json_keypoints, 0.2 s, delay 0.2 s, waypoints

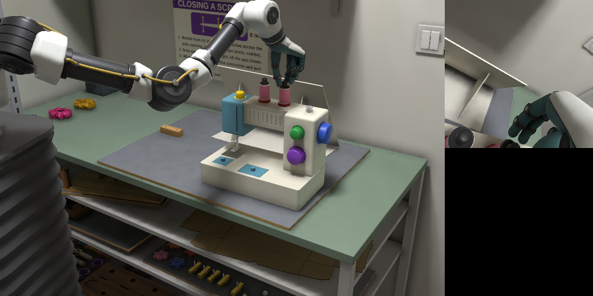R 524 -632 1131, -1 0 -100, 87 -49 -1, 23, tips 15 27 125, 24 65 126, 6 66 125, -10 40 66, -21 39 60. Base. Camera -835 -962 1570, 85 33 -42, 35 -94 -2
{"arm": {"points": [524.5, -632.2, 1251.4, 504.7, -621.3, 1131.6, 542.3, -642.5, 1131.3], "thumb": [14.8, 27.5, 124.8], "index": [23.7, 65.5, 125.5], "middle": [6.4, 65.8, 125.2], "ring": [-9.9, 40.3, 65.6], "little": [-21.2, 39.4, 59.6]}, "base": [0.0, 0.0, 0.000]}

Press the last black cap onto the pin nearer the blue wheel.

{"arm": {"points": [505.4, -610.7, 1305.5, 486.1, -599.5, 1185.7, 523.5, -620.6, 1185.4], "thumb": [14.7, 27.6, 124.8], "index": [23.7, 65.9, 125.5], "middle": [6.6, 66.3, 125.2], "ring": [-10.0, 39.6, 65.1], "little": [-21.1, 39.2, 59.0]}, "base": [0.1, 0.5, 0.000]}
